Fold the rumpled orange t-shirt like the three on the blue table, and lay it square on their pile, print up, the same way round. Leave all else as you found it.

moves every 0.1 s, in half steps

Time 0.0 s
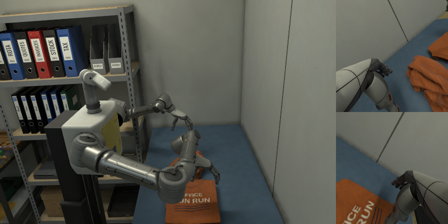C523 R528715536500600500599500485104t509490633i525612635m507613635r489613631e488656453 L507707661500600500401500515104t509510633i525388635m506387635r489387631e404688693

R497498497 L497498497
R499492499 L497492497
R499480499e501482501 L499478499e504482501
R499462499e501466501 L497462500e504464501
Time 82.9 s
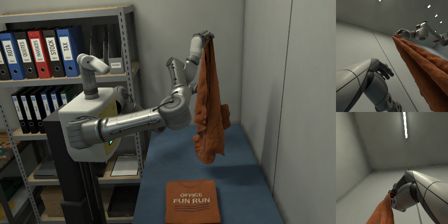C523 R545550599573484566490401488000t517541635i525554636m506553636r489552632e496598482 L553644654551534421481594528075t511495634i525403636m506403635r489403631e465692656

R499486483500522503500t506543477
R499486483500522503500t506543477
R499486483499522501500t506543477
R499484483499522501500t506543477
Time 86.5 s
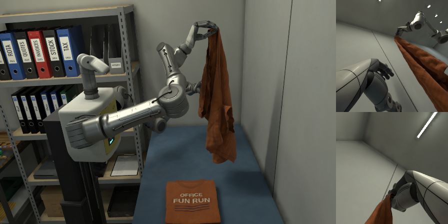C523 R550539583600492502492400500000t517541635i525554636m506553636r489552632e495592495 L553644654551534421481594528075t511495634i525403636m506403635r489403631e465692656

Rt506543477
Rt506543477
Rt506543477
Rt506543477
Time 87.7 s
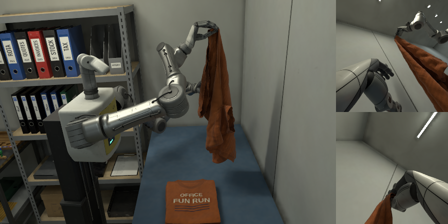C523 R550539583600492502492400500000t517541635i525554636m506553636r489552632e495592495 L553644654551534421481594528075t511495634i525403636m506403635r489403631e465692656

Rt506543477
Rt506543477
Rt506543477
Rt506543477
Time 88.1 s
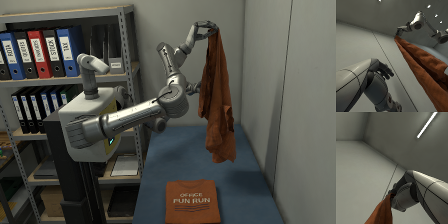C523 R550539583600492502492400500000t517541635i525554636m506553636r489552632e495592495 L553644654551534421481594528075t511495634i525403636m506403635r489403631e465692656

Rt506543477
Rt506543477
Rt506543477
Rt506543477
Rt506543477
Rt506543477
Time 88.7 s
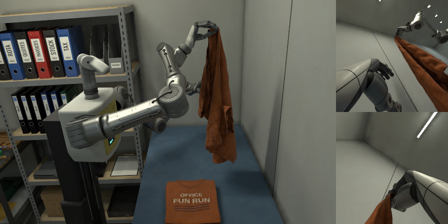C523 R550539583600492502492400500000t517541635i525554636m506553636r489552632e495592495 L553644654551534421481594528075t511495634i525403636m506403635r489403631e465692656

Rt506543477
Rt506543477
Rt506543477
Rt506543477
Rt506543477
Rt506543477
Rt506543477
Rt506543477
Rt506543477 L497496497501500499500e478492534
Rt506543477 Le452482568
Rt506543477 Le438470584
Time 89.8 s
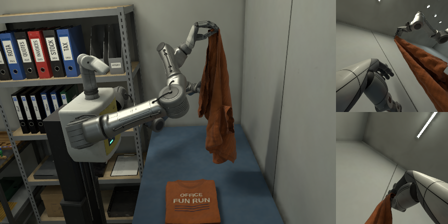C523 R550539583600492502492400500000t517541635i525554636m506553636r489552632e495592496 L554644654551534421481594529075t511495634i525403636m506403635r489403631e460691663

R493496499t506543477 Le442460582
Rt506543477 Le447454576
Rt506543477 L497500497499496499500t500499500i500502500m500503500r500503500e458462559
Rt506543477 L496502496497490500500t501497500i500504500m500504500r500504500e467488527
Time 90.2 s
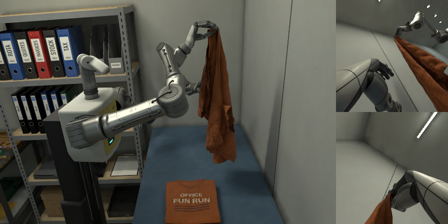C523 R549539584600492502492400500000t517541635i525554636m506553636r489552632e495592495 L553644654552534422481594529074t511495634i525404636m506404635r489404631e449683678

Rt506543477 L495506493496482499500i500504500
Rt506543477 L492510490496472499500t501497500m500502500
Rt506543477 L492512488494466497500t500494500i499503500m500502500
Rt506543477 L488514486493464499500t500501500i500501500m500501500
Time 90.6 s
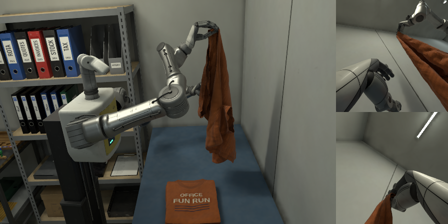C523 R550539583600492502492400500000t517541635i525554636m506553636r489552632e495592495 L553646653565532431477595522066t512490634i525408636m506408635r489407631e439688677

Rt506543477 L489512485491464498500t500498500i500501500m500501500e443530486
Rt506543477 L492512485493464496500t500501500i500499500m500499500e444520493
Rt506543477 L494512483494464497500e446510500
Rt506543477 L494514483494464497500e443488521
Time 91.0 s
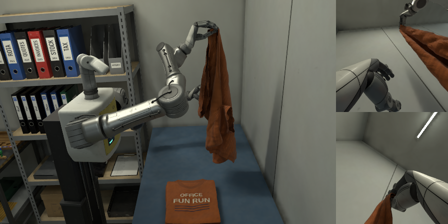C523 R549539583600492502492400500000t517541635i525554636m506553636r489552632e495592495 L553649651581528448474596511066t512490634i525408636m506408635r489407631e426692676

Rt506543477 L493508481493466496500
Rt506543477 L490506478492468490500e458382597
Rt506543477 L488510481492472485500e480424558
R493496507t506543477 L499498504499500499500
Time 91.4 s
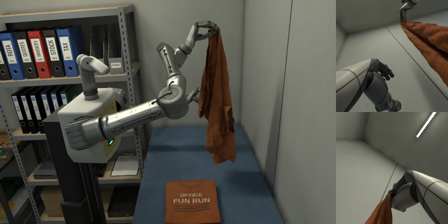C523 R550539581600492502492400499000t517541635i525554636m506553636r489552632e495592495 L553650648588525459474597504066t512490634i525408636m506407635r489407631e418684684

Rt506543477
Rt506543477
Rt506543477 L497494492500500500500
Rt506543477
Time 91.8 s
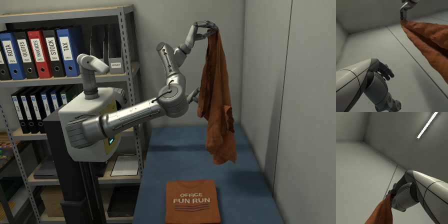C523 R549539584600492502492400500000t517541635i525554636m506553636r489552632e495592496 L553651650588525459474597503066t512490634i525408636m506407635r489407631e419685684

Rt506543477 L497494497
R496498504t506543477
Rt506543477
Rt506543477
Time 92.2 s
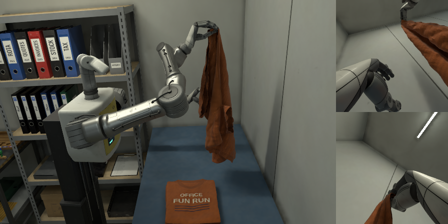C523 R549539584600492502492400500000t517541635i525554636m506553636r489552632e495592496 L553651650588525459474597503066t512490634i525408636m506407635r489407631e419685684

Rt506543477
Rt506543477
Rt506543477
Rt506543477
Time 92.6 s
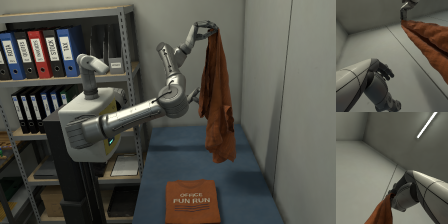C523 R550539583600492502492400500000t517541635i525554636m506553636r489552632e495592496 L553651649588525459474597503066t512490634i525408636m506407635r489407631e419685684

Rt506543477
Rt506543477
Rt506543477
Rt506543477 B500499500
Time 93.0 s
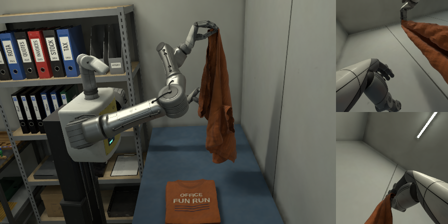C523 R549539583600492502492400500000t517541635i525554636m506553636r489552632e495592496 L553651649588525459474597503066t512490634i525408636m506407635r489407631e419685684

Rt506543477 B500497500
Rt506543477 B500496500
Rt506543477 B500495500
Rt506543477 B500495500
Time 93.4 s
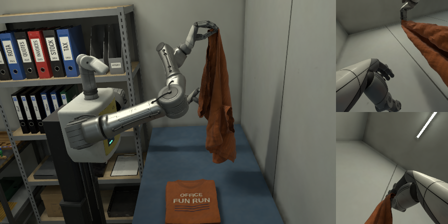C523 R549539582600492502492400500000t517541635i525554636m506553636r489552632e495592494 L553651648588525459474597503066t512490634i525408636m506407635r489407631e418685683

Rt506543477 B500494500
R496498499t506543477 B500493500
Rt506543477 B500491500
Rt506543477 B500491500
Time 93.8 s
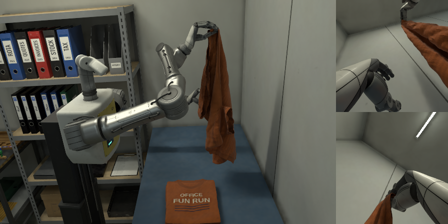C523 R549539580600492502492400500000t517541635i525554636m506553636r489552632e494592491 L552651646588525459474597503066t512490634i525408636m506407635r489407631e418685680

Rt506543477 B500490500
Rt506543477 B500490499
Rt506543477 B500489500
Rt506543477 B500489500
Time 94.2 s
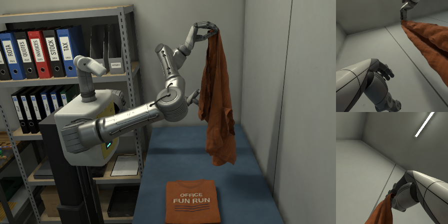C523 R548539575600492502492400500000t517541635i525554636m506553636r489552632e493592487 L552651641588525459474597503066t512490634i525408636m506407635r489407631e417685676

Rt506543477 B500489500
Rt506543477 B500489500
Rt506543477 B500489500
Rt506543477 B500488500
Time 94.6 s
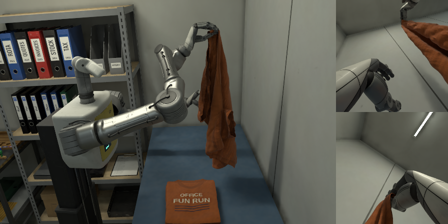C523 R548539571600492502492400500000t517541635i525554636m506553636r489552632e493592483 L551651637588525459474597503066t512490634i525408636m506407635r489407631e417685671

Rt506543477 B500489499
Rt506543477 B500489500
Rt506543477 B500490500
Rt506543477 B500491500
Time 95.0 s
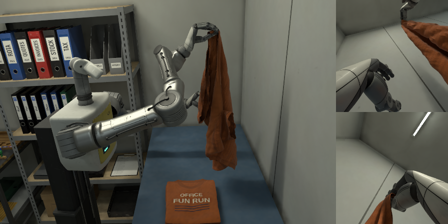C523 R547539566600492502492400500000t517541635i525554636m506553636r489552632e492592478 L550651632588525459474597503066t512490634i525408636m506407635r489407631e416685666

Rt506543477 B500492500
Rt506543477 B500492500
Rt506543477 B500492500
Rt506543477 B500494500
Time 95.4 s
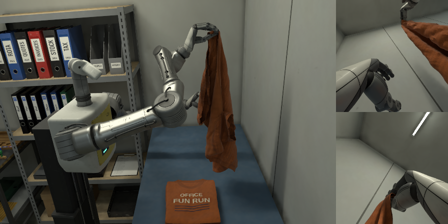C523 R546539563600492502492400500000t517541635i525554636m506553636r489552632e491592475 L550651629588525459474597503066t512490634i525408636m506407635r489407631e416685663

Rt506543477 B500495500
Rt506543477 B500496500
Rt506543477 B500497500
Rt506543477
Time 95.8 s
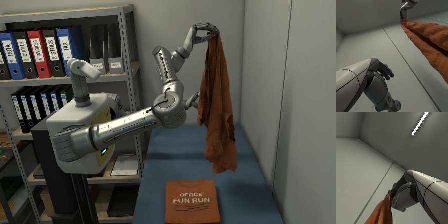C523 R546539561600492502492400500000t517541635i525554636m506553636r489552632e491592473 L549651627588525459474597503066t512490634i525408636m506407635r489407631e415685661

Rt506543477
Rt506543477
Rt506543477
Rt506543477
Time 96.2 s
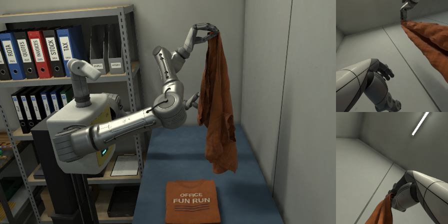C523 R546539561600492502492400500000t517541635i525554636m506553636r489552632e491592473 L549651627588525459474597503066t512490634i525408636m506407635r489407631e415685661

Rt506543477
Rt506543477
Rt506543477
Rt506543477
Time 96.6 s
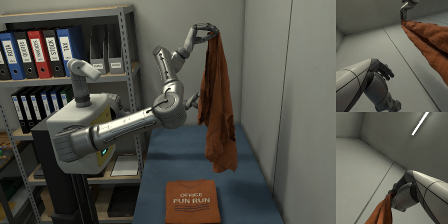C523 R546539561600492502492400500000t517541635i525554636m506553636r489552632e491592473 L549651627588525459474597503066t512490634i525408636m506407635r489407631e415685661

Rt506543477
Rt506543477
Rt506543477
Rt506543477
Rt506543477
